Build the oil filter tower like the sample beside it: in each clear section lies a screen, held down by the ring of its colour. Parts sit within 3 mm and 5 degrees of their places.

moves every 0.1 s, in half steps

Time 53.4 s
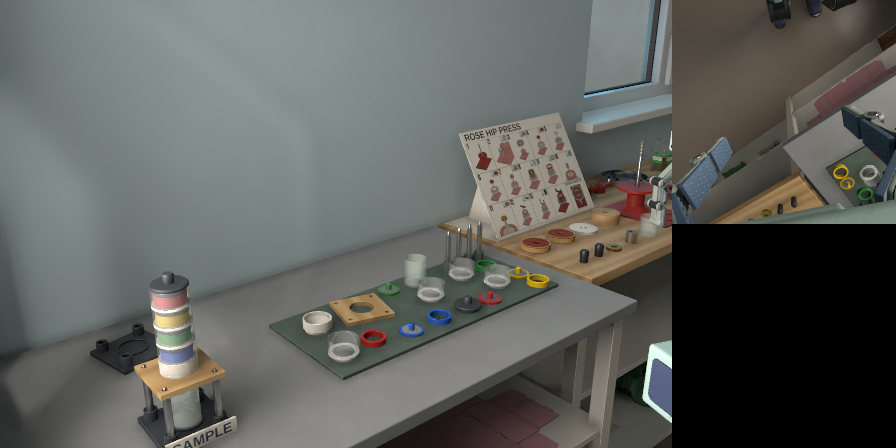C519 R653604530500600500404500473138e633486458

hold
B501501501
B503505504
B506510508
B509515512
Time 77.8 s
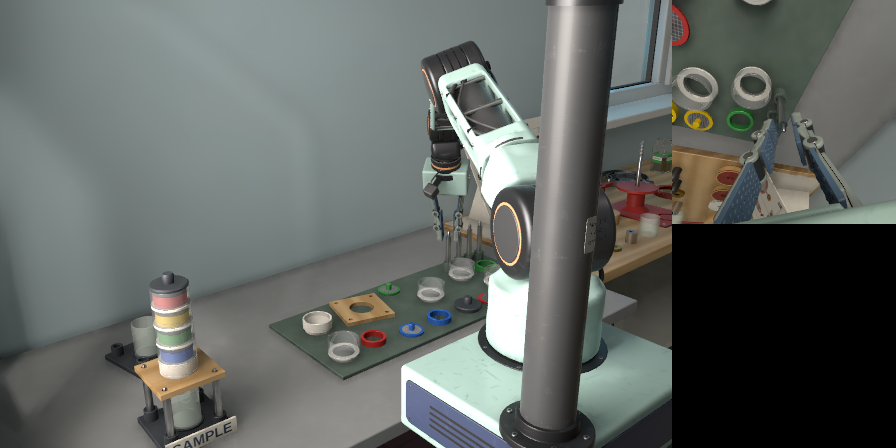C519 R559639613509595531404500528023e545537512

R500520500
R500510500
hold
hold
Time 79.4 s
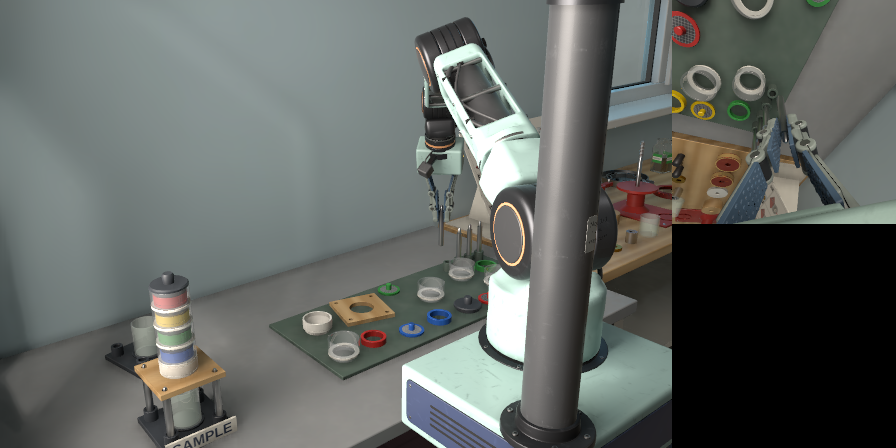C519 R553624610507594532403499524011e542528507

R404482455498482499500
R400492454498482499500
R402498455498480499500
R405500454500480500500
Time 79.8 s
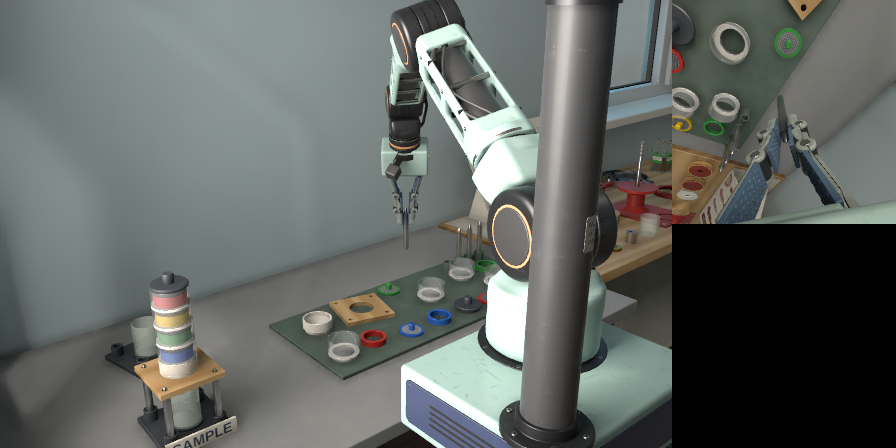C519 R531623600503595532400500509011e532519499

R403500453499480502500
R400500454499482502500
R402500455498482499500
R402500455498480499500
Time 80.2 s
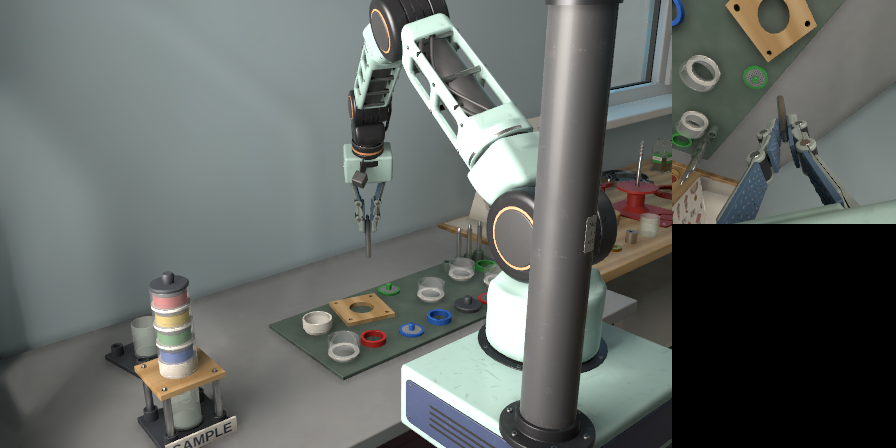C519 R510623590499595532400500495011e525514492

R400500454499480502500
R402500455499480502500
R402500455500480500500
R402500455500480500500
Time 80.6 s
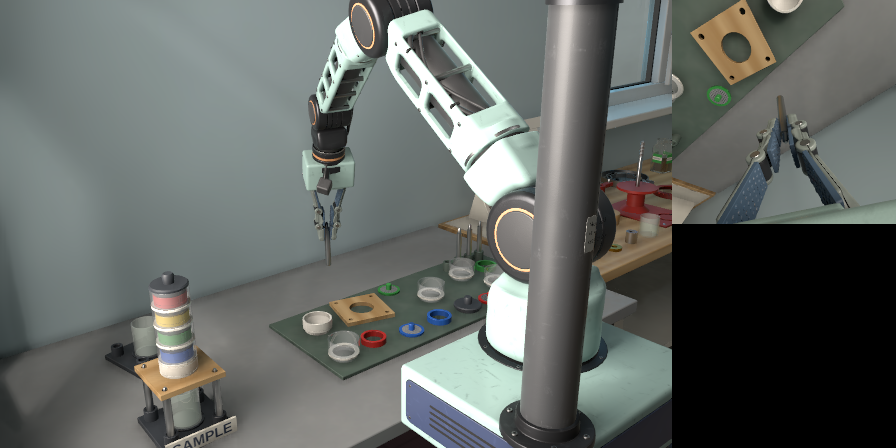C519 R488623580494595532402500480011e518512486

R402502455500482500500
R402504455499482502500
R402506455499480502500
R402504455500480500500
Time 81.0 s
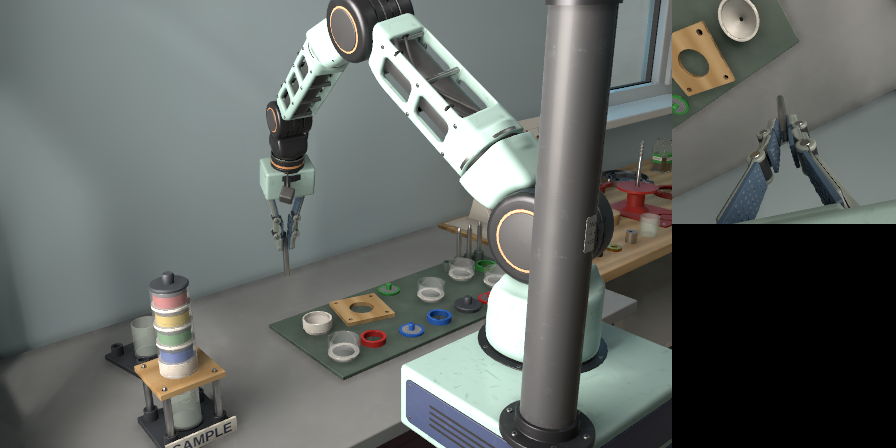C519 R467624570489595530406500466011e511513482

R400506454500480500500
R402510455500482500500
R404510455500482500500
R402510455501480503500
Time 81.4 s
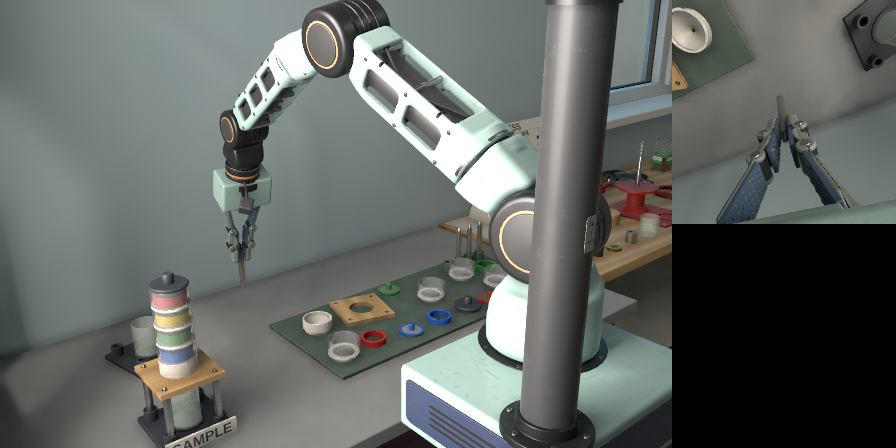C519 R445626560485595528412500453011e503517478

R402510455501480503500
R404510455500480500500
R402512455500482500500
R402512455499482502500
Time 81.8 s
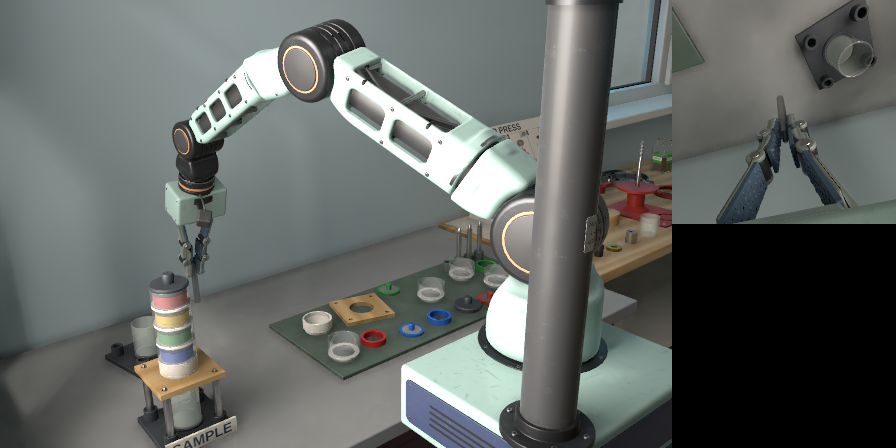C519 R423628550481595526419500441011e495524475

R404512455501480503500
R409512458502482501500
R432522466500486500500
R460528481499492502500
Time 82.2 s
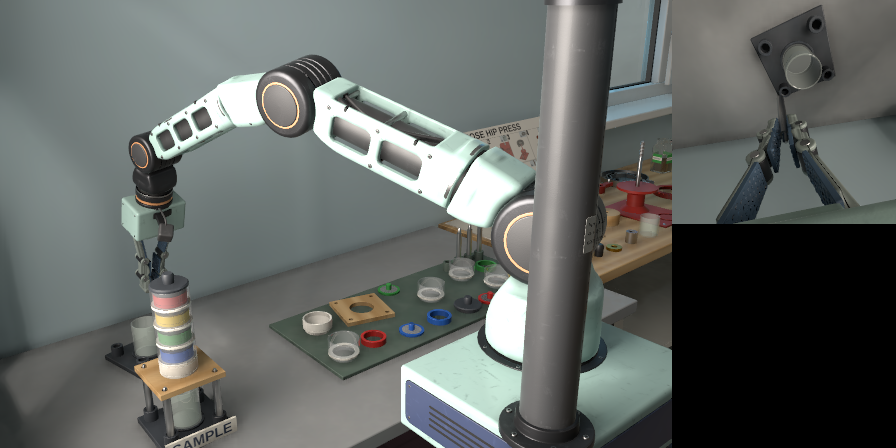C519 R407632541479595523427500432011e487535473

R483522494
hold
R500502500
hold
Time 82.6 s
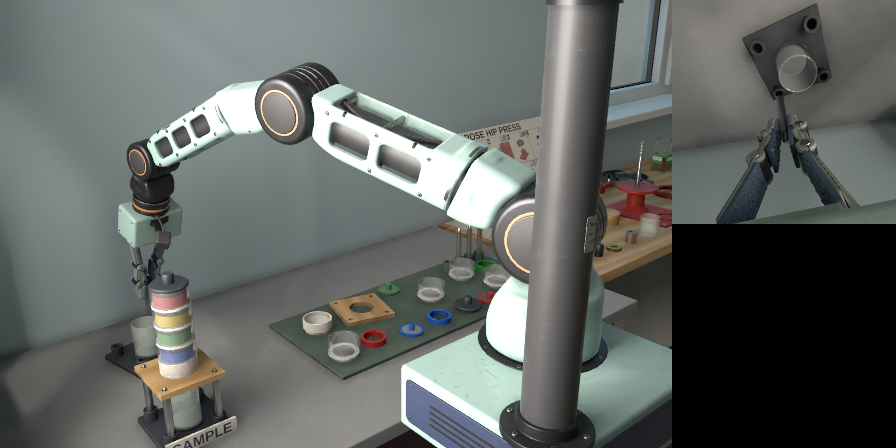C519 R405634541477595523427499431011e486538474

hold
R502500501501500498500
hold
hold
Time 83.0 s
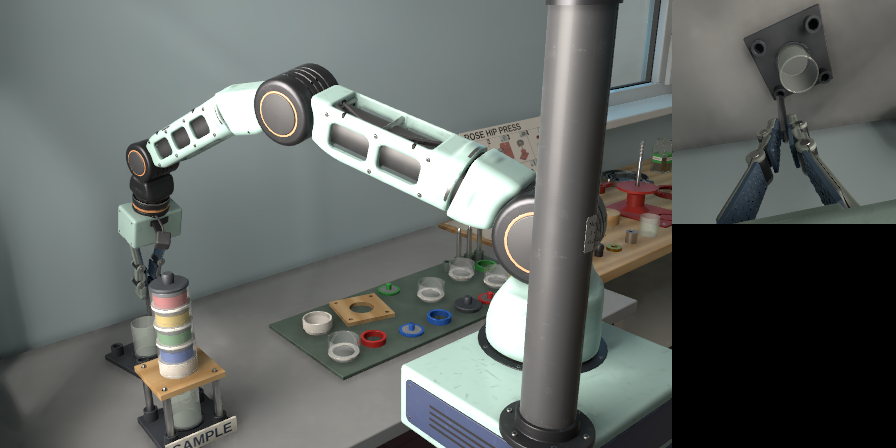C519 R405634541478595523427500431011e486538474

R500508500
R500516500
R500520500
R500520500
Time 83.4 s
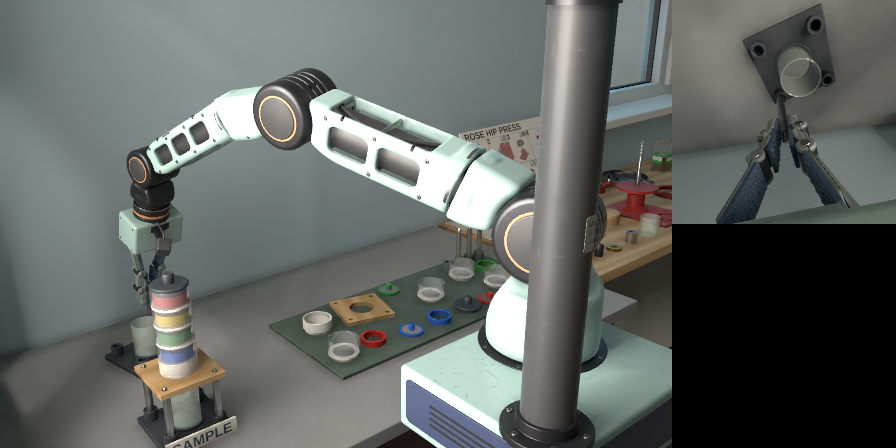C519 R405638541478595523427500431011e486540474

R500520500
R500522500
R500516500
hold
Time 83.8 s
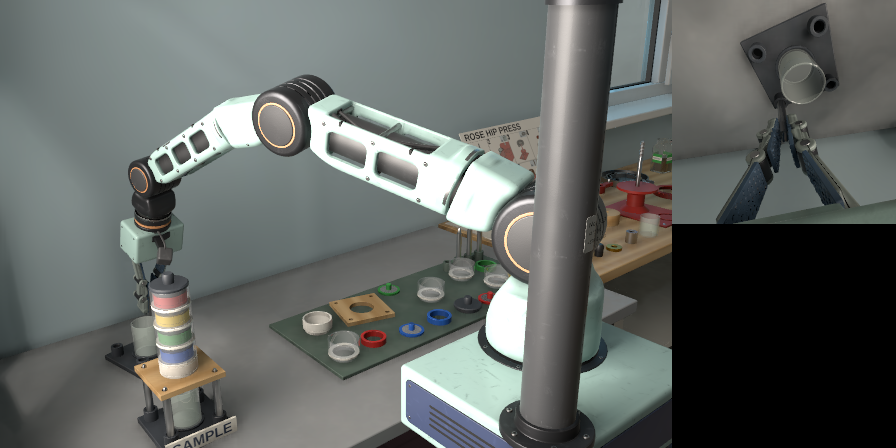C519 R405641541478595524427500431011e485542474

hold
R500500500500500500510
hold
hold
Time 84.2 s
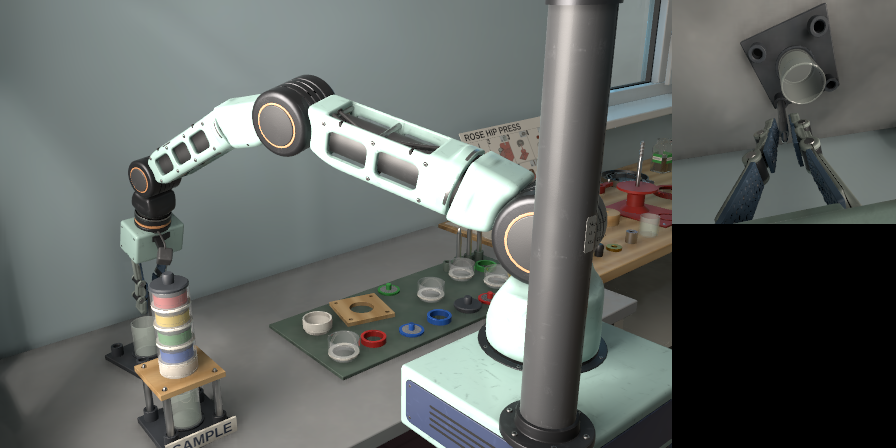C519 R405641541478595523427500431021e485542474

hold
R500496500
R500478500
R500456500
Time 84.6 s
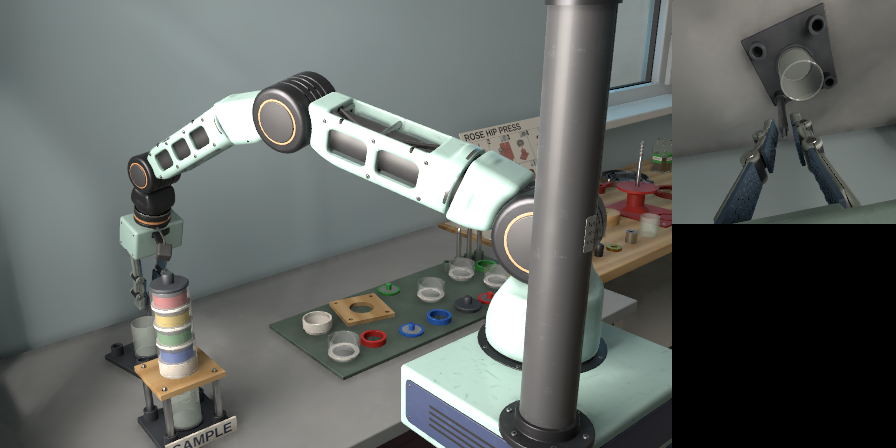C519 R405638541478595524427500431021e485541474

R503440499
R509436504
R538448518500506500500e519452493
R570466535500514500500
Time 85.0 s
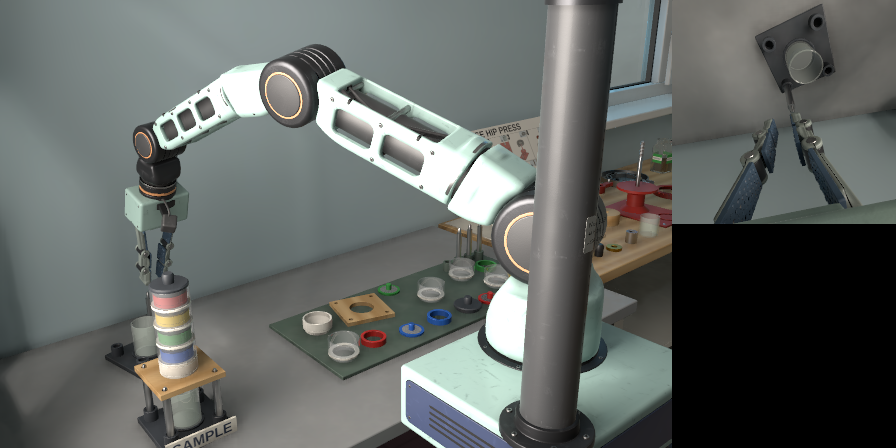C519 R411626544478594525425500434021e488532473

R588482543498518499500
R595494546498518499500
R596502545500518500500
R598502545500518500500
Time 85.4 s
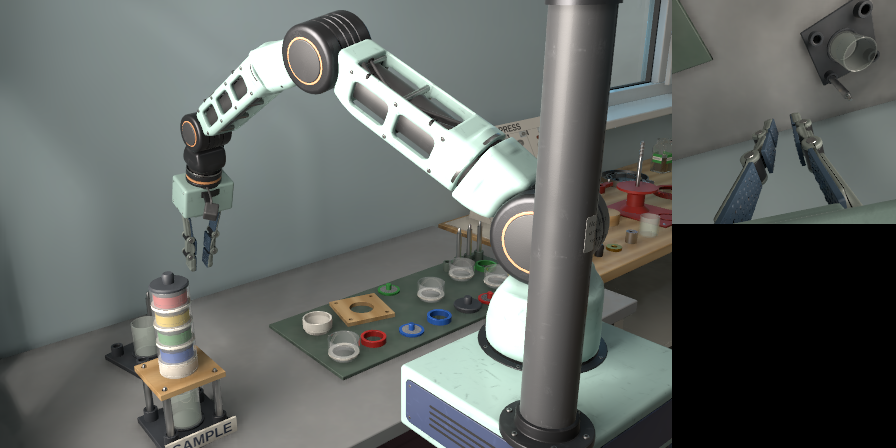C519 R432625554481595527417499445021e496522475

R597500547498518499500
R597500547499518497500
R595500546501518498500
R596502545500518500500
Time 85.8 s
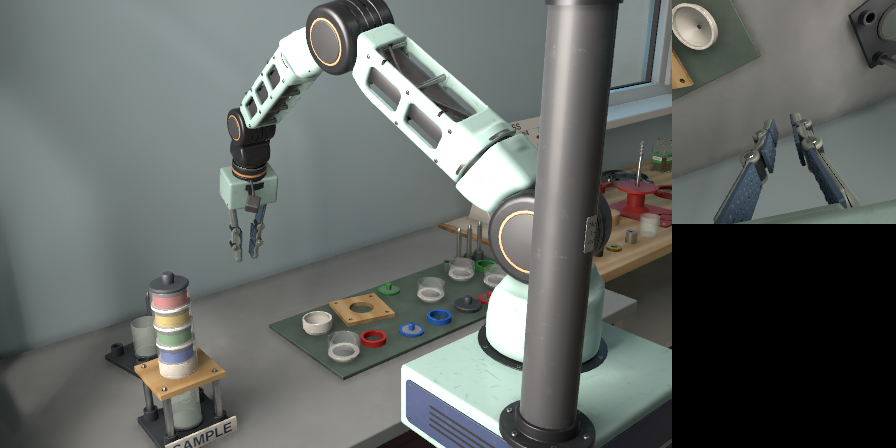C519 R453625564486595529410500456021e504516479

R597502547500518500500
R597502547499518497500
R593500546499518497500
R597500547500518500500
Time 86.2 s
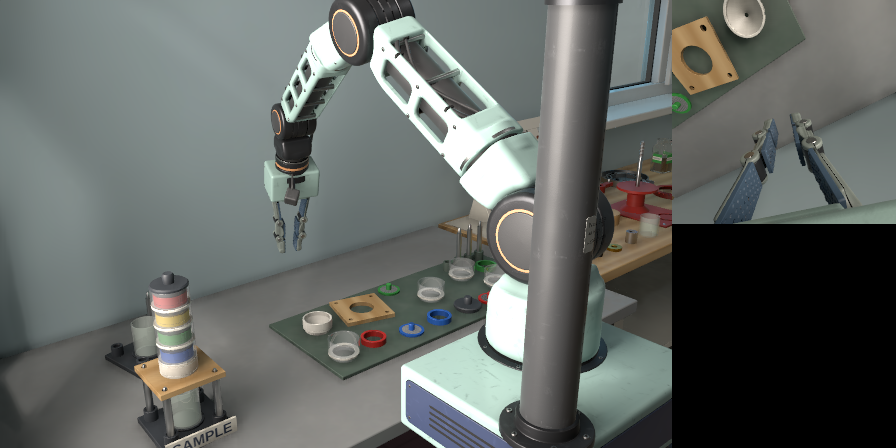C519 R474625574490595530405500469021e511514483

R597500547500518500500
R596500545500518500500
R594502544500518500500
R595500546500518500500
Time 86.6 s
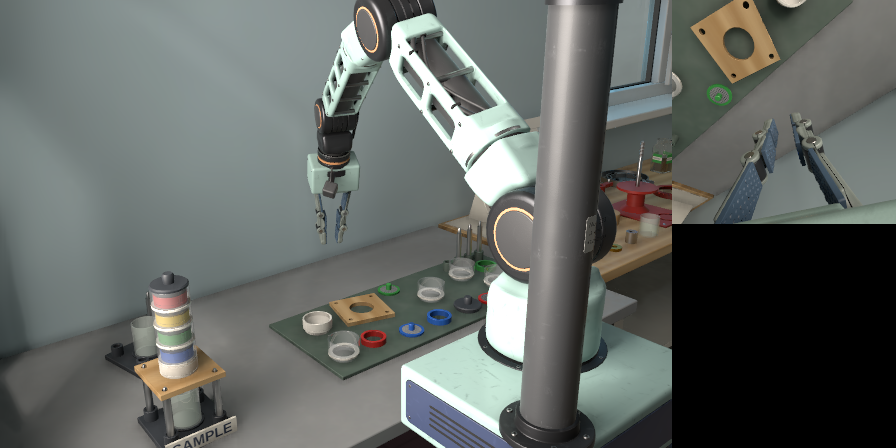C519 R495625584494595531402499483021e519514489

R595500546501518498500
R595502546501518498500
R595500546500518500500
R597500547500518500500
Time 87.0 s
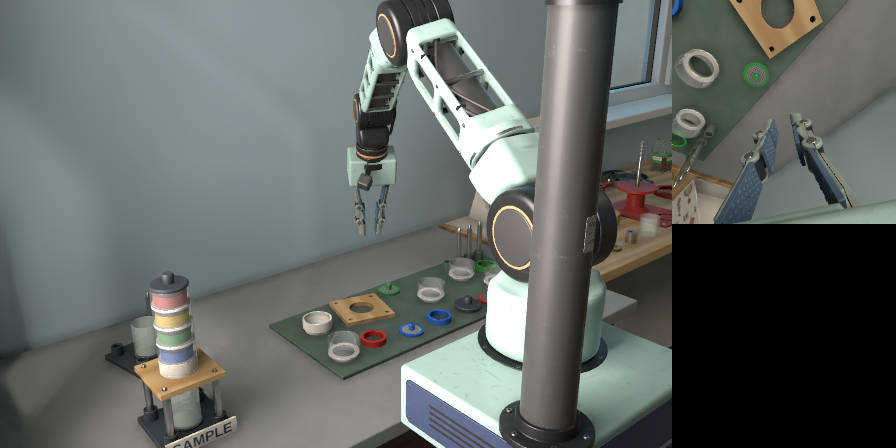C519 R517625595498595531400500496021e527516495

R596502545500518500500
R595500546500518500500
R595500546500518500500
R597500547501518498500
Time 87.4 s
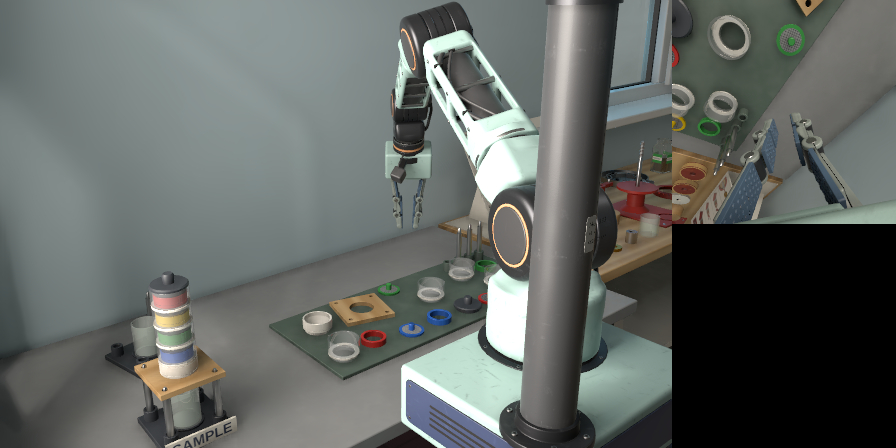C519 R535625604502595531400499508021e536522502

R596500545501518498500
R595500546500518500500
R593502546500518500500
R590504544500518500500
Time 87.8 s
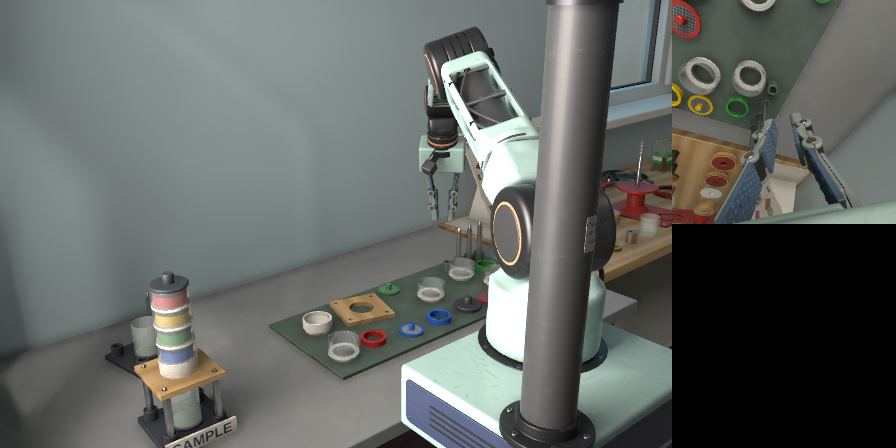C519 R559626615507595529403500524021e545531510

R566512533503512499500
R542520519503508499500
R516514508
hold
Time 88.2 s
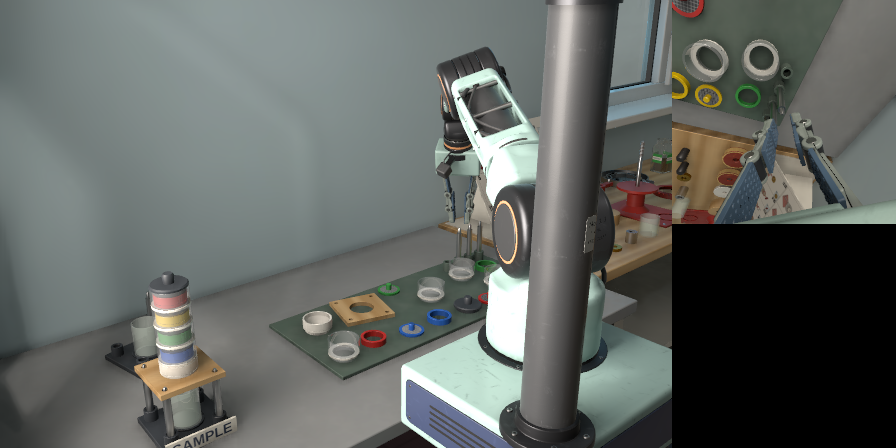C519 R567629619509595530404500529021e551539513

R499500502
hold
hold
R500516500
